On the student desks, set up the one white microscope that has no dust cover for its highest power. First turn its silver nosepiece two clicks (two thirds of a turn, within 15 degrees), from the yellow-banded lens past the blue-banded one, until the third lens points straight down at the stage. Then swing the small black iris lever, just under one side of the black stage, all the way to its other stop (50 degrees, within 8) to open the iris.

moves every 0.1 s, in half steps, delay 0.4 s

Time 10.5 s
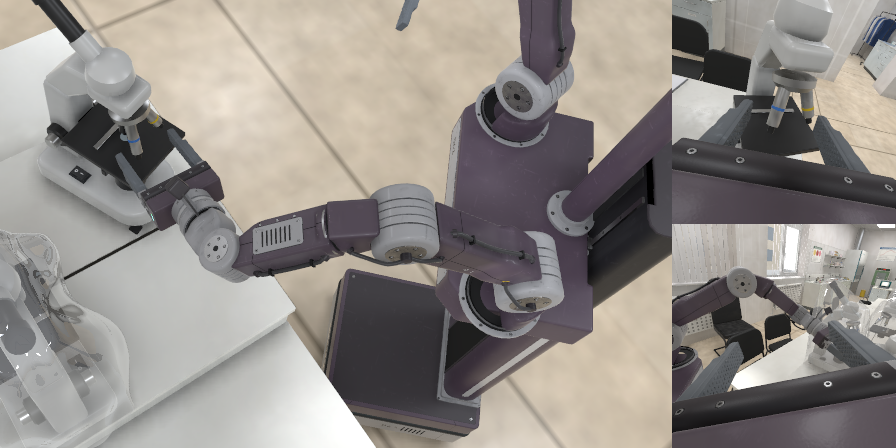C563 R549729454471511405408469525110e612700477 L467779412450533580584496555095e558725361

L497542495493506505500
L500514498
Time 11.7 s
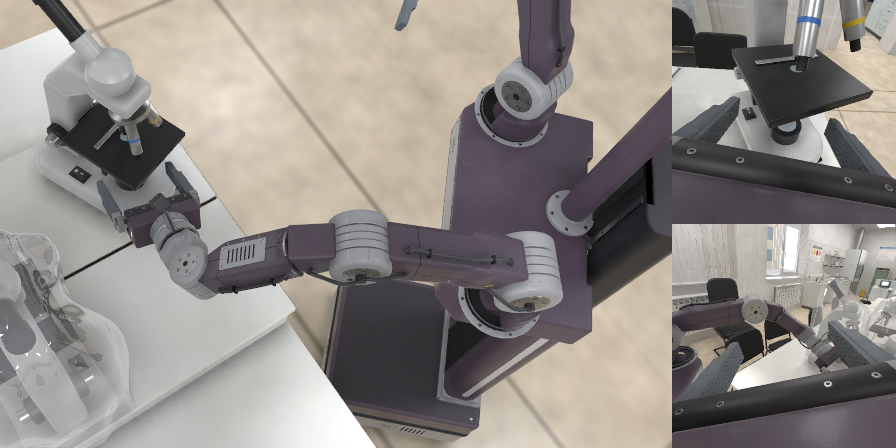C563 R549729455471511405408470525110e612700477 L461806415456541579589510545110e548747361

L525498496506500503500
L530496491508504501500
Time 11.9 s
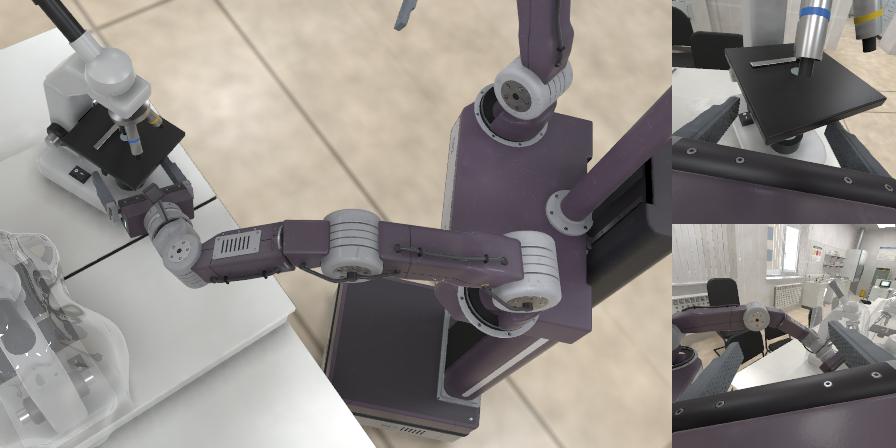C563 R549729455471511405408470525110e612700477 L458809421456541579589510544110e547753364

L532496491510506502500
L533498495510506502500
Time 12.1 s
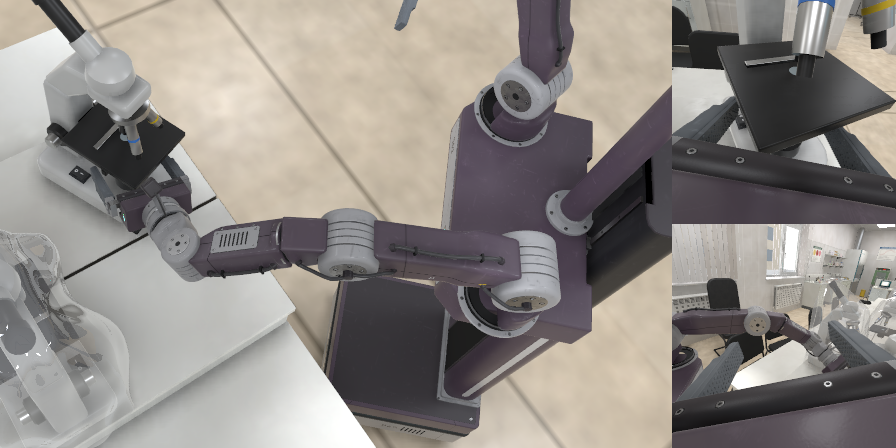C563 R549729455471511405408470525110e612700477 L458810423455541580589510545110e547757366

L533500497510504502500
L535498499510506502500
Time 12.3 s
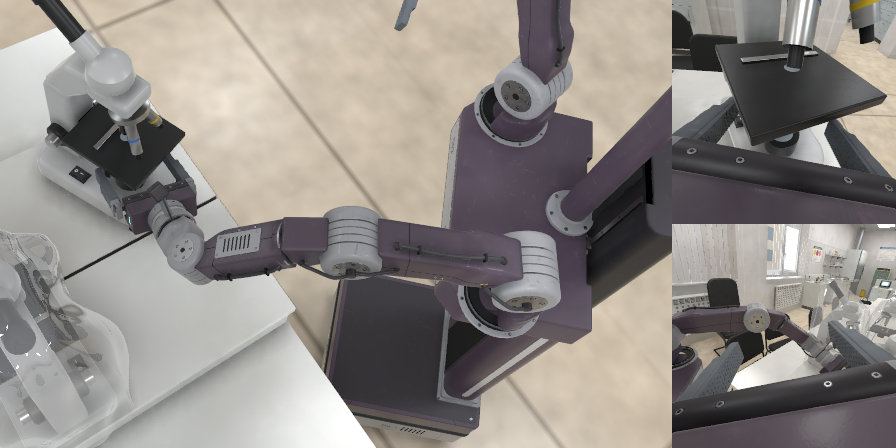C563 R549729454471511405408470525110e612700477 L460810422455539580589510545110e547754366

L534498501510506502500
L532498503508506501500
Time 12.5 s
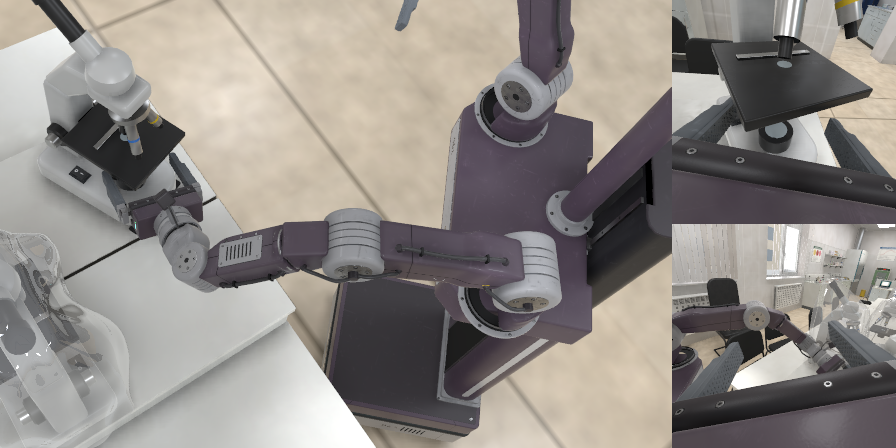C563 R549729454471511405408470525110e612700477 L463810421456535583590509544110e547752364

L520498501
L508498499502502500500
